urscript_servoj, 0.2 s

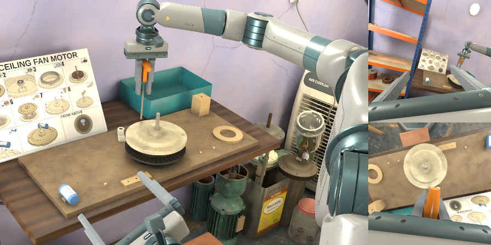R joints 82 49 -77 70 -97 94 -106, 704 -450 220, 0 0 -100, 80 60 0, 23. L joints -6 20 16 144 -114 58 4, 502 202 307, 77 -63 -8, -55 -72 43, 128. Torso joints 760. Base. Camera 190 914 920, 23 -85 -48, -95 -31 10
servoj([1.4298, 0.8474, -1.3487, 1.2287, -1.6964, 1.6464, -1.8483]) # right
rq_move(209) # right
servoj([-0.1112, 0.3516, 0.2760, 2.5152, -1.9842, 1.0151, 0.0665]) # left
rq_move(0) # left
set_torso([0.760])
set_base([0.000, 0.000, 0.0000])

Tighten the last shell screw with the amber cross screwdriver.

servoj([1.4305, 0.8478, -1.3484, 1.2303, -1.6950, 1.6479, -1.8508]) # right
rq_move(235) # right
